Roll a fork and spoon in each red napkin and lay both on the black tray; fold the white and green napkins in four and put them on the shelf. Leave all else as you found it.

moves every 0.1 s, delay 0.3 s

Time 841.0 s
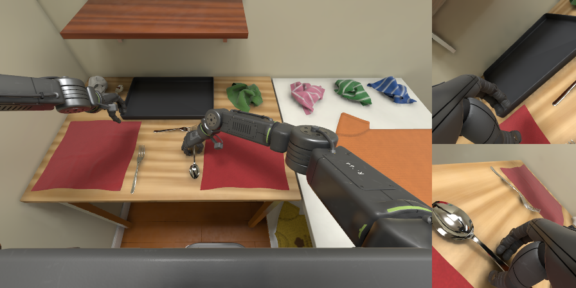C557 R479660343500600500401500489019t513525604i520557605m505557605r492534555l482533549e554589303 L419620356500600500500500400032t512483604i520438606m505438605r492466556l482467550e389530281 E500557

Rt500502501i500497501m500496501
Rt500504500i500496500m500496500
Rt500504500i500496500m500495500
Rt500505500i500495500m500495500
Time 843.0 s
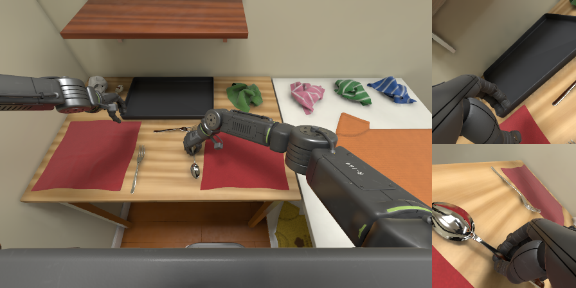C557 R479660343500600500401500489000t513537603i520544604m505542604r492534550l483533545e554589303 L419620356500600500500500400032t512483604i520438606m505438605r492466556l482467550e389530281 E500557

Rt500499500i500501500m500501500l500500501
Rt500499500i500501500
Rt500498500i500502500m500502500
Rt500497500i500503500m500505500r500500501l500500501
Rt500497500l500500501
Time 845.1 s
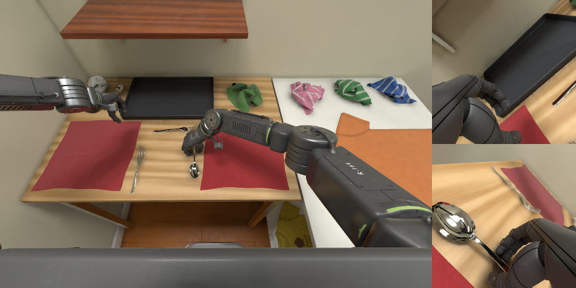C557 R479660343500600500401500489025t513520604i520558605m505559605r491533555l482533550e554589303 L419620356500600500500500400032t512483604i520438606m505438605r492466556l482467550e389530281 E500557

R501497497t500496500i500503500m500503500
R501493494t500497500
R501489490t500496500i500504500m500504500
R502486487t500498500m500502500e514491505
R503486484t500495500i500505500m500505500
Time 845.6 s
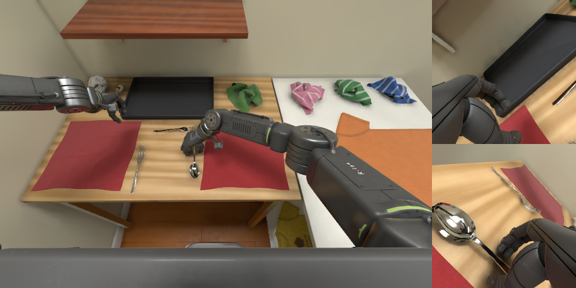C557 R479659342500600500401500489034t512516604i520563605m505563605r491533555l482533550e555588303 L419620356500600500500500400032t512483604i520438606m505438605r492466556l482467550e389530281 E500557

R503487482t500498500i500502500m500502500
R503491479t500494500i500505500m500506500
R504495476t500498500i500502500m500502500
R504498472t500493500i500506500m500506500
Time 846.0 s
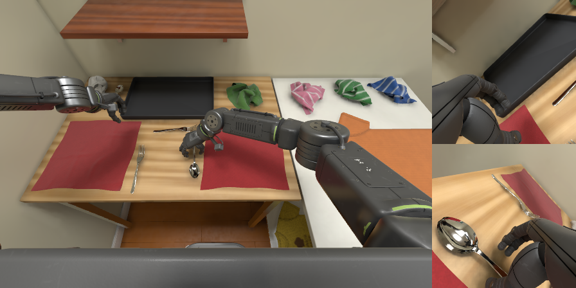C557 R480655338500600500401500489041t512513604i520567605m505566605r491533555l482533550e559586304 L419620356500600500500500400032t512483604i520438606m505438605r492466556l482467550e389530281 E500557

R504498469t500498500i500502500m500502500
R505499471t500494500i500506500m500506500
R504498476i500504500m500504500
R503499485
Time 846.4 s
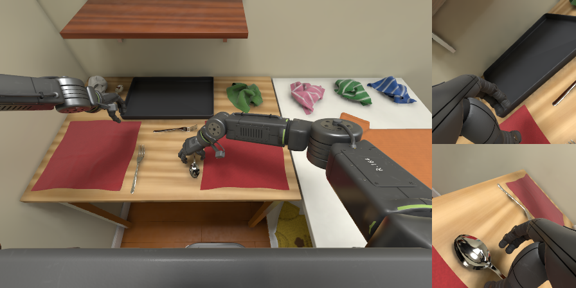C557 R481653329500600500401500489052t512507604i520572605m505572605r491533555l482533550e567585304 L419620356500600500500500400032t512483604i520438606m505438605r492466556l482467550e389530281 E500557

hold
hold
hold
R501503499i500499500m500499500
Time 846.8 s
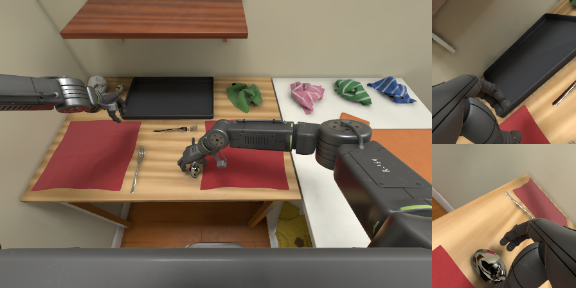C557 R481653323500600500401500489059t512503604i520575605m505576605r491533555l482533550e570584303 L419620356500600500500500400032t512483604i520438606m505438605r492466556l482467550e388530281 E500557

R501506499t500501500i500498500m500498500
R500510500t501506500l501500499
R499511500t501503500m500498500l501500500e494504499
R499511500t500503500i500499500e494503499
R500508500501501500500t500509500i500495500m500495499r500501499l500500499
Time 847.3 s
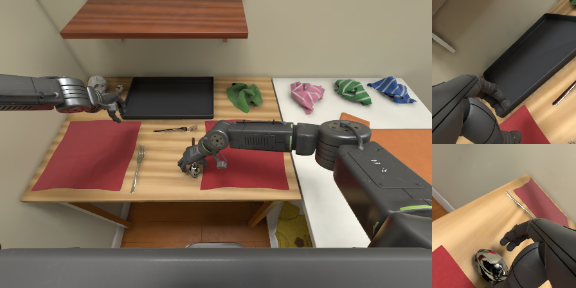C557 R481654323500600500401500489059t512503604i520575605m505575605r491533555l482533550e569585303 L419620356500600500500500400032t512483604i520438606m505438605r492466556l482467550e389530281 E500557

Rt500502500i500499500m500499500r500501500l500501500
R501502499t500498500i500499500m500499500l500500501
Rr500500501l500500501
Rt500503500i500498500m500497500
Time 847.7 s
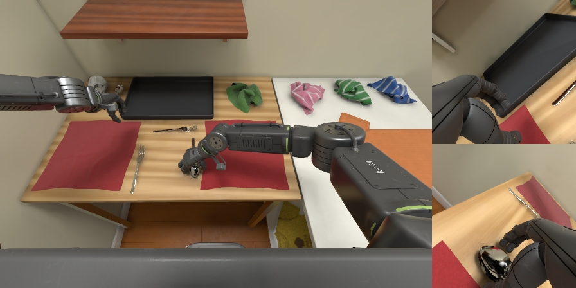C557 R481658323500600500401500489048t513511604i520571605m505571605r491534555l482533550e568586302 L419620356500600500500500400032t512483604i520438606m505438605r492466556l482467550e389530281 E500557

R501499499i500496500m500495500
Ri500496500
Rt500504500i500495500m500495500
Rt500504500i500495500m500495500
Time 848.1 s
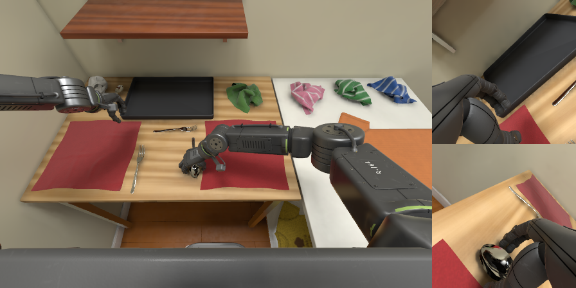C557 R481659323500600500401500490048t513509604i520571605m505570605r491534556l482533551e567587302 L419620356500600500500500400032t512483604i520438606m505438605r492466556l482467550e389530281 E500557

Rt500504500i500495500m500495500
Rt500504500i500495500m500495500
Rt500504500i500494500m500495500
Rt500504500i500494500m500495500
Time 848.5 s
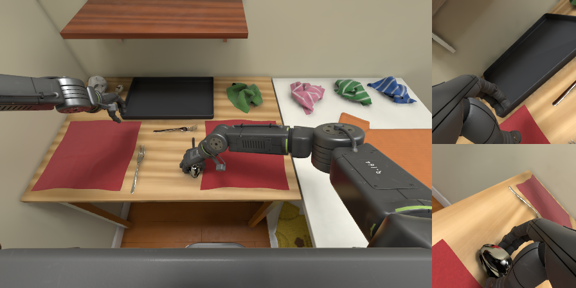C557 R481659324500600500401500490037t513515604i520565606m505564605r491534556l482533551e568587302 L419620356500600500500500400032t512483604i520438606m505438605r492466556l482467550e389530281 E500557

Rt500504500i500494500m500495500
Rt500504500i500494500m500495500
Rt500504500i500494500m500495500
Rt500499500i500499500m500495500
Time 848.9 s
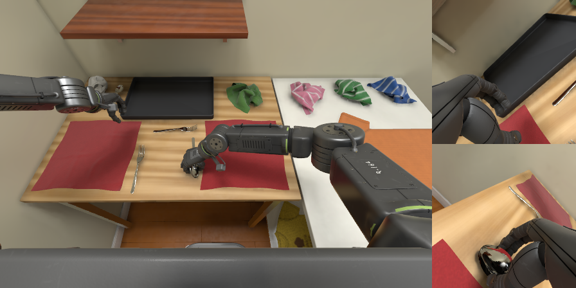C557 R481659324500600500401500490028t513518604i520559606m505559605r491534556l482533551e568587302 L419620356500600500500500400032t512483604i520438606m505438605r492466556l482467550e389530281 E500557

Rt500499500m500495500
Rm500495500
Rm500494500
Rm500496500
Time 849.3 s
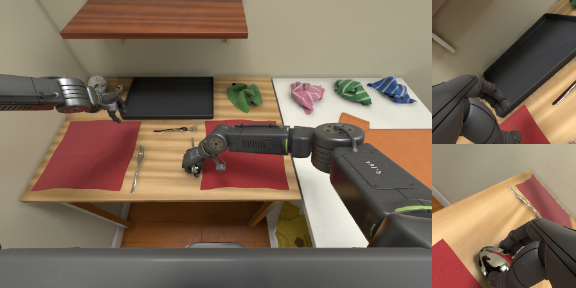C557 R481659324500600500401500490020t513520605i520553606m505552606r491534556l482533551e568587302 L419620356500600500500500400032t512483604i520438606m505438605r492466556l482467550e389530281 E500557

Rt500509498i500495499m500497498r500500499l501500499
Rt501516496i499492497m500495496r500500497l501500498
Rt501520494i499490497m500493495
Rt501516495i499493498m500494497l501500498
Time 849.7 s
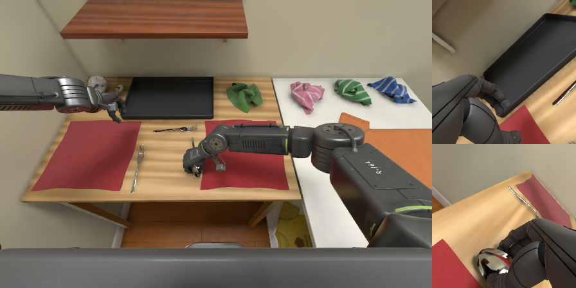C557 R481659324500600500401500490020t513519605i520554606m505548606r491534556l482533551e568587302 L419620356500600500500500400032t512483604i520438606m505438605r492466556l482467550e389530281 E500557

Rt501509497m500495498r500500498l501500498
Rt500504499r500500498
Rt499502500m499496499r500500498l500500498
Rt499503500m499496499r500500498l500500498
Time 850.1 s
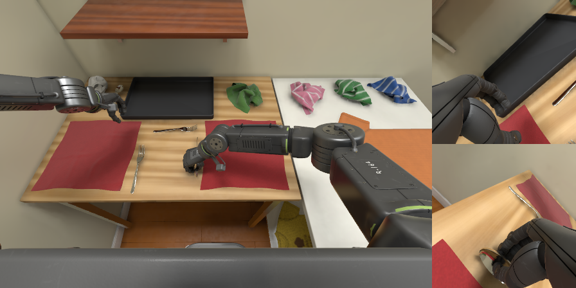C557 R481659324500600500401500490000t514533601i519546604m505544603r491534553l483533548e568587302 L419620356500600500500500400032t512483604i520438606m505438605r492466556l482467550e389530281 E500557

Rt499505499r500500498
R501499499i500497500m500496499r500500498l500500498
R502495499500501500500t500506498r500501498
R503490500500502500500i500496499m500495498l500501498
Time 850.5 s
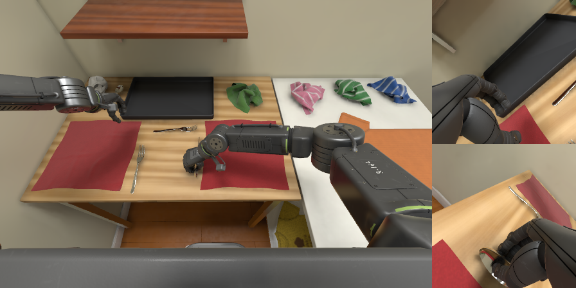C557 R481659324500600500401500490000t514532603i519546603m505543603r492534551l482533546e568587303 L419620356500600500500500400032t512483604i520438606m505438605r492466556l482467550e389530281 E500557

R504485500500504500500t500507498i499496499
R504482500500506501500m500495498r500501499
R504483501500507501500l500501499
R505486501500507500500
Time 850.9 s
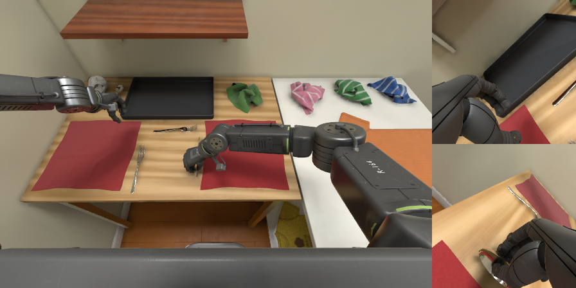C557 R481657324500600500400500491000t514532603i520545604m505543604r492534549l482533544e568586303 L419620356500600500500500400032t512483604i520438606m505438605r492466556l482467550e389530281 E500557

R505491501500508500500t499509497i500496498m499494497r500501499
R506496501500509499500
R508498501500510499500
R509499501500511498500
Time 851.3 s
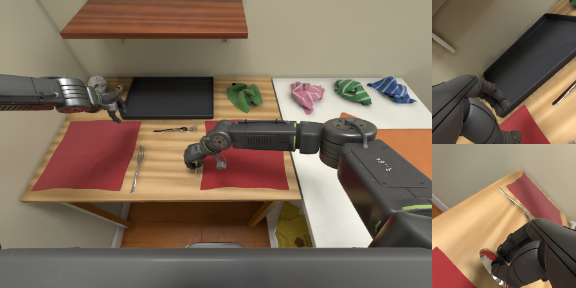C557 R482652324500600500400500498000t514531603i519545604m506543604r492535548l482535543e572583303 L419620356500600500500500400032t512483604i520438606m505438605r492466556l482467550e388530281 E500557

R510499502500513498500
R511500502499515497500
R511499503499517497500
R512499503499518497500
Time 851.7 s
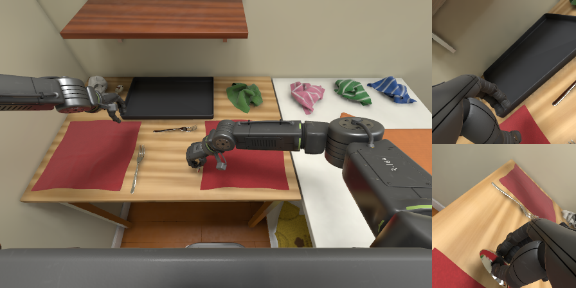C557 R485651325502600500401502512000t514531603i520544604m505542604r492536547l482535543e575583303 L419620356500600500500500400032t512483604i520438606m505438605r492466556l482467550e389530281 E500557

R513499503499519496500e507503496
R514500503499519496500e506503496
R514500503498520495500
R515499503498520495500
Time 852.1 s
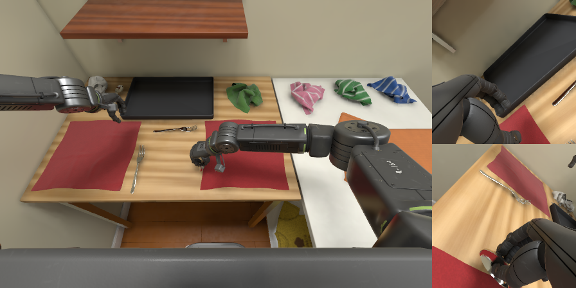C557 R489651326505600498405505532000t514531603i520544604m505542604r492536547l482535543e578584301 L419620356500600500500500400032t512483604i520438606m505438605r492466556l482467550e389530281 E500557

R515499503497521495500
R516499504497521495500
R516499504497522496500
R516500504496522496500
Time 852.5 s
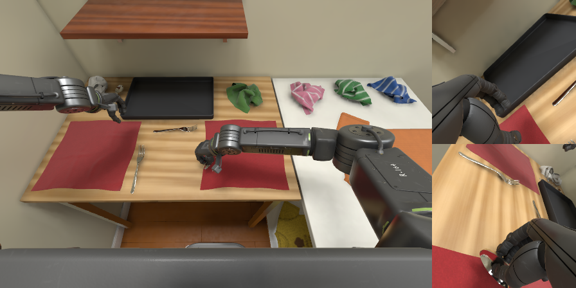C557 R494651328510599494416512553000t514531603i520544604m505542604r492536547l482535543e580585299 L419620356500600500500500400032t512483604i520438606m505438605r492466556l482467550e388530281 E500557

R516500503496522496500
R516500504496521496500
R516500503495520496500
R516499504495520496500e500499501
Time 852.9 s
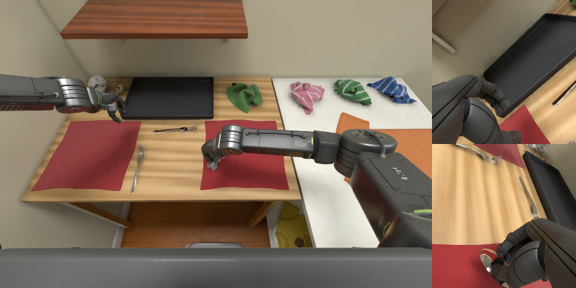C557 R498651329512598487431517570000t514531603i520544604m505542604r492536547l482535543e581587298 L419620356500600500500500400032t512483604i520438606m505438605r492466556l482467550e388530281 E500557

R515499504495520497500e500498501
R515499504495519497500
R514500503495518498500
R514500502496517498500e501496502
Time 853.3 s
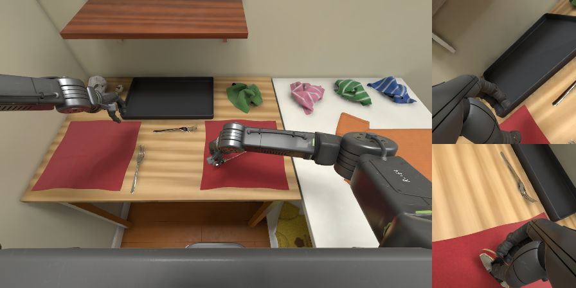C557 R504651330512597477454526585000t514531603i520544604m505542604r492536547l482535543e581587298 L419620356500600500500500400032t512483604i520438606m505438605r492466556l482467550e388530281 E500557

R513500502496516499500t500509497e501491505
R512499502496515499500e501486508
R510499502496513499500e500488507
R509499502497511499500e500490506
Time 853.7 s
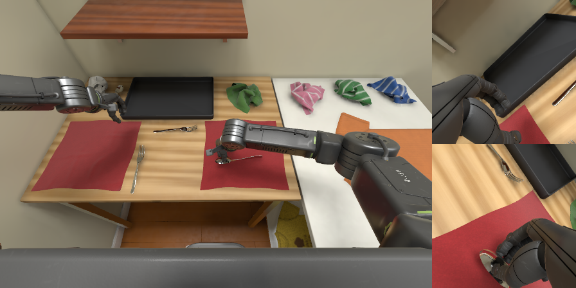C557 R508651331509595470472531591000t514531603i520544604m505542604r492536547l482535543e582587297 L419620356500600500500500400032t512483604i520438606m505438605r492466556l482467550e388530281 E500557

R508499502498509499500e500492504
R507499501498508500500e500493504
Re500495503
hold
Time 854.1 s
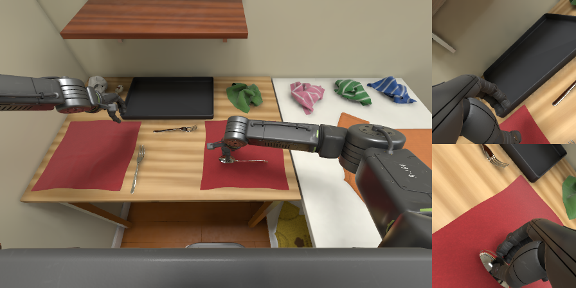C557 R512651332504593464489536593000t514532603i520544604m505542605r492536547l482535543e583582300 L419620356500600500500500400032t512483604i520438606m505438605r492466556l482467550e388530281 E500557

hold
hold
R501501499500498500500
R501504498499496500500
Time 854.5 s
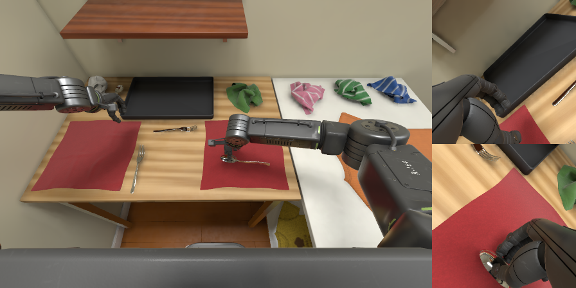C557 R513651333502593463495537593000t514532603i520544604m505542605r492536547l482535543e583581300 L419620356500600500500500400032t512483604i520438606m505438605r492466556l482467550e388530281 E500557

R501507498498493500500
R500508497498492500500
R500509497499491500500
R500509497499491500500
R501507498499493499500
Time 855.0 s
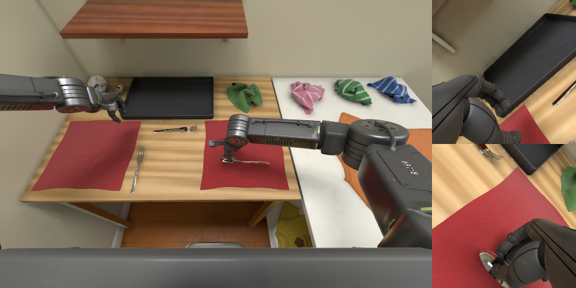C557 R513653333504592462490539592000t514532603i520544604m505542605r492536547l482535543e582581300 L419620356500600500500500400032t512483604i520438606m505438605r492466556l482467550e388530281 E500557

R500505498499495500500
R500502498499497500500
Rt501506498i499497499m499495497
R501500499t500502499i500499499m500498499
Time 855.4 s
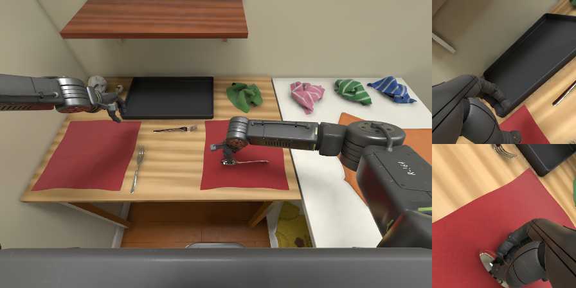C557 R513655332508592461482540590000t514532603i520544604m505542605r492536547l482535543e582582300 L419620356500600500500500400032t512483604i520438606m505438605r492466556l482467550e388530281 E500557

Rt500499500i500501500m500501500
Rt500499500i500501500
Rt500498500i500502500m500502500
Rt500498500i500503500m500503500
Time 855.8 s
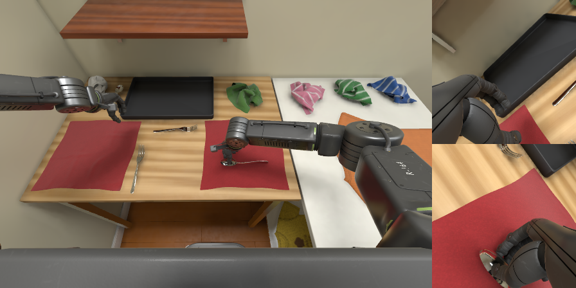C557 R513656332509591460479541589000t514531603i520544604m505543605r492536547l482535543e581582300 L419620356500600500500500400032t512483604i520438606m505438605r492466556l482467550e388530281 E500557

Rt500496500i500504500m500504500
Rm500504500
Rt499499500i500503500m500506500r500500501l500499502
Rt499500501i500503501m500506501r500499503
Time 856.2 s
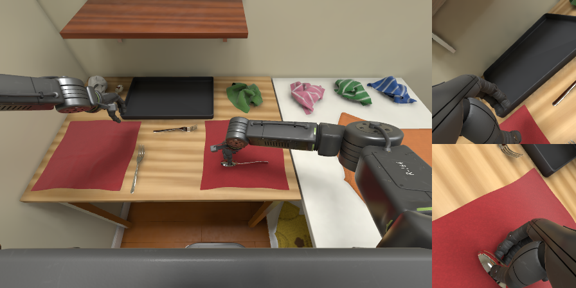C557 R513656332509591460479541589004t514529603i520547604m505545605r492536547l482535543e581582300 L419620356500600500500500400032t512483604i520438606m505438605r492466556l482467550e388530281 E500557

Rt499497501i500505501m500507500r500497504l501499505
Rt499494501i500507501m500507500r500499505l500500503
Rm500505500l500500502
Rr500500503l500500501
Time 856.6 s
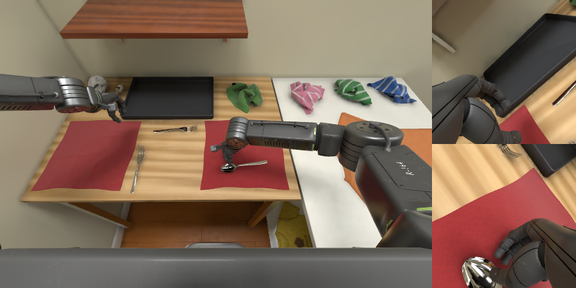C557 R513656332509591460479541589013t513526604i520551604m505552605r492535549l481534544e581582300 L419620356500600500500500400032t512483604i520438606m505438605r492466556l482467550e388530281 E500557

Rr500500503l501499503
Ri500501500r500500502
Rt500498500i500502500m500502500
Rt500495500i500505500m500505500l500500501
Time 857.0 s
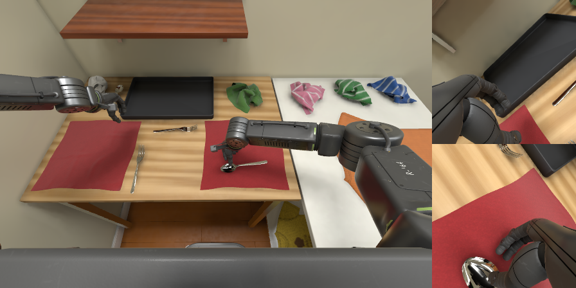C557 R513656332509591460479541589024t512521605i520558605m505558605r492534553l482534547e581582300 L419620356500600500500500400032t512483604i520438606m505438605r492466556l482467550e388530281 E500557

hold
hold
hold
hold
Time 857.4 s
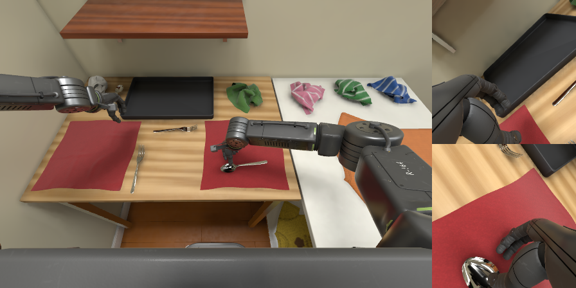C557 R513656332509591460479541589030t512518605i520561605m505561605r492534555l482533550e581582300 L419620356500600500500500400032t512483604i520438606m505438605r492466556l482467550e388530281 E500557

Rt500498500i500502500m500502500
Rt500497500i500503500m500503500
Ri500503500
hold
Rt501498500i500502500m500502500
Rt501497500i500502500m500502500
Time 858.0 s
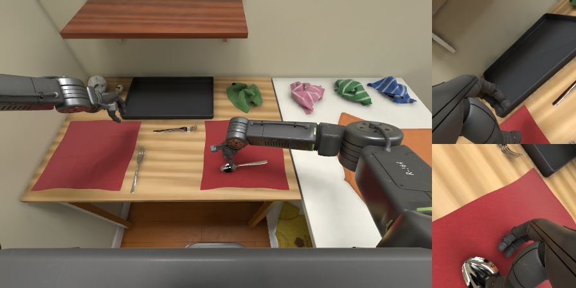C557 R513656332509591460479541589040t512513605i520566605m505566605r492534555l482533550e581582300 L419620356500600500500500400032t512483604i520438606m505438605r492466556l482467550e388530281 E500557

Ri500502500m500502500
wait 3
R501494499501500500500
R502488499502500500500
R503482499503501501500
R503479498504501501500
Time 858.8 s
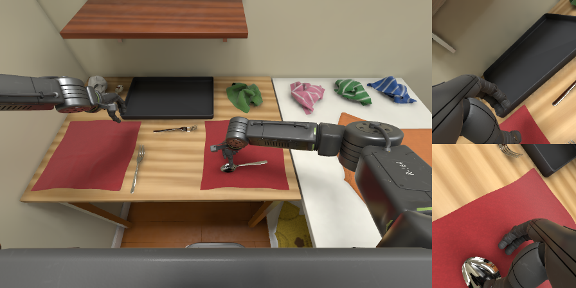C557 R513656332509591460479541589045t513511605i520568605m505568605r492534555l482533550e581582300 L419620356500600500500500400032t512483604i520438606m505438605r492466556l482467550e388530281 E500557

R503478498504501501500
R504478498505501501500
R509481498505502501500
R516483497506502501500e519489494
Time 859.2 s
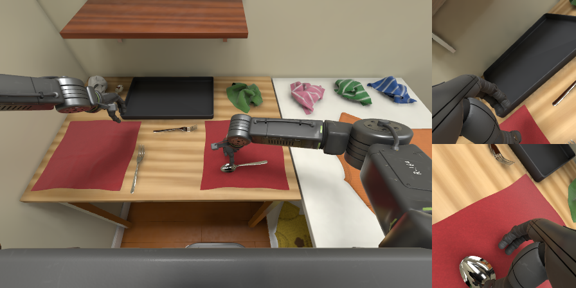C557 R514649332508593464480537591045t513510605i520568605m505568605r492534555l482533550e585580300 L419620356500600500500500400032t512483604i520438606m505438605r492466556l482467550e388530281 E500557

R528484496507503501500e528487489
R539484495508504501500
R550485493508505502500
R558486492509506502500
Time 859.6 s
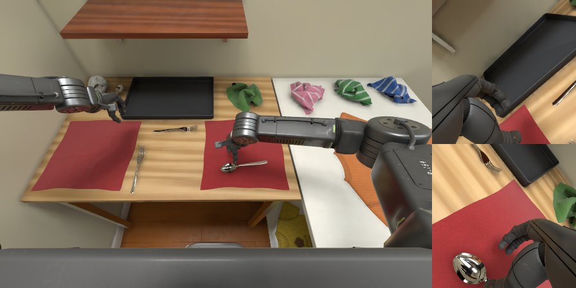C557 R519644331506596471482530594045t513510605i520568605m505568605r492534555l482533550e591577298 L419620356500600500500500400032t512483604i520438606m505438605r492466556l482467550e389530281 E500557

R564487492510506502500
R567487492510507501500
R567488492510507501500e544479450
R565489492509506500500e538477450
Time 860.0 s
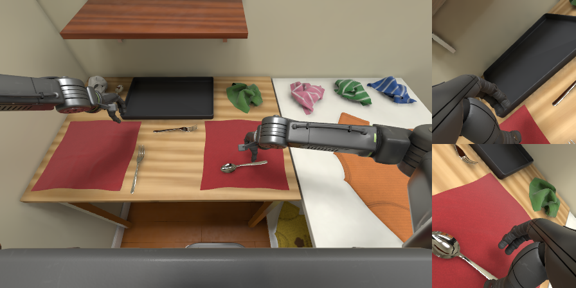C557 R534639330502598480487520597045t513510605i520568605m505568605r492534555l482533550e603573290 L419620356500600500500500400032t512483604i520438606m505438605r492466556l482467550e388530281 E500557

R561490492508506500500
R555491493508505500500
R546493494507504500500
R535494495505503500500
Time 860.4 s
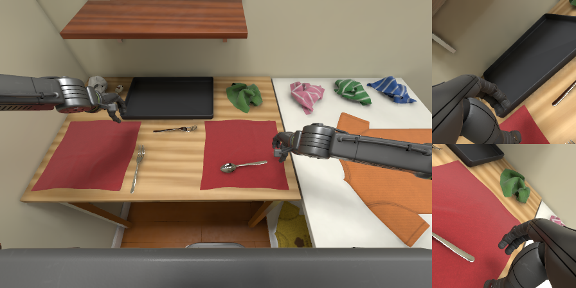C557 R557635328500600492494508600045t513510605i520568605m505568605r492534555l482533550e619567273 L419620356500600500500500400032t512483604i520438606m505438605r492466556l482467550e388530281 E500557

R521496497
R510498498
R503499499501501499500
hold
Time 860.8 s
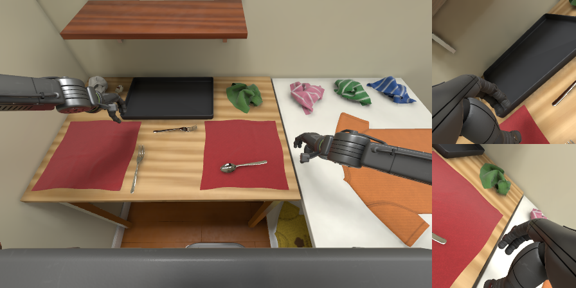C557 R573633327499600500499500600045t513510605i520568605m505568605r492534555l482533550e627560257 L419620357500600500500500400032t512483604i520438606m505438605r492466556l482467550e388530281 E500557

hold
R499500499500500500500
hold
Lt500503501i500496501m500503499
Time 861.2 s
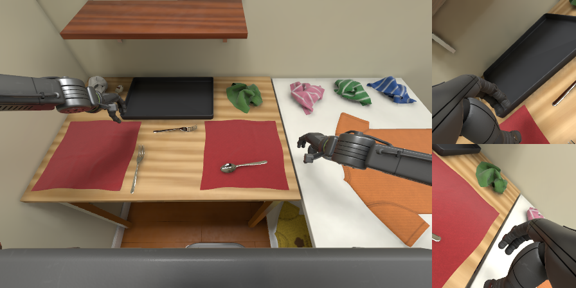C557 R574633327500600500500500600045t513510605i520568605m505568605r492534555l482533550e627560257 L419620357500600500500500400032t512483604i520438606m505438605r492466556l482467550e388530281 E500557

Lt500511501i498487501m499514490
R500499499 Lt500520501i496478500m499524473
Lt500523498i495478497m500520465
Lt501518498i495486497m501510470
Lt500510498m501502483
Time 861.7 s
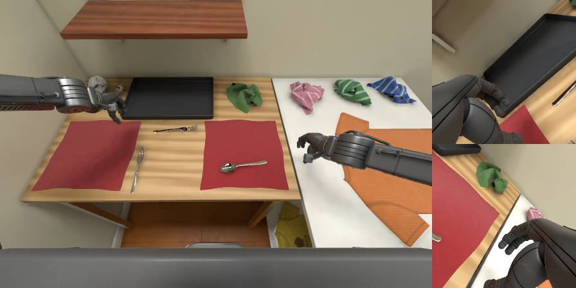C557 R574633327500600500500500600045t513510605i520568605m505568605r492534555l482533550e627560257 L419620357500600500500500400038t512489605i519430607m504448599r492466556l482467550e388530281 E500557

hold
hold
hold
L497499499
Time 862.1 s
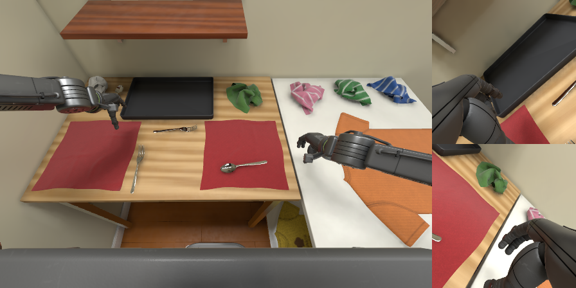C557 R574633327500600500500500600045t513510605i520568605m505568605r492534555l482533550e627560257 L419620357500600500500500400061t513511603i513412604m505463563r492466556l482467550e388530281 E500557

L490496498501499501500
L478492496502497502500
L466488494503496503500e490496483
L455485490504494504500e487493476
L447485486504493504500e485494470
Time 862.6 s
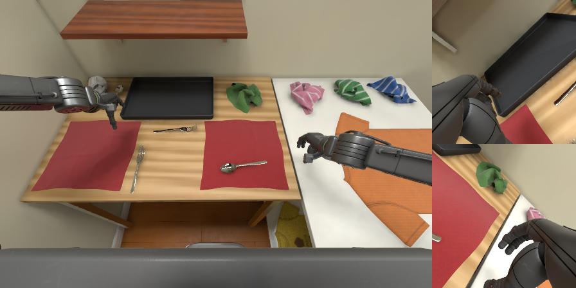C557 R574633327500600500500500600045t513510605i520568605m505568605r492534555l482533550e627560257 L416619356499600501501501400061t512511603i513412604m505463563r492466556l482467550e387530279 E500557

L442486481505492504500e482498463
L441489476505491503500e481503459
L444495471504490501500
L451503468504491499500
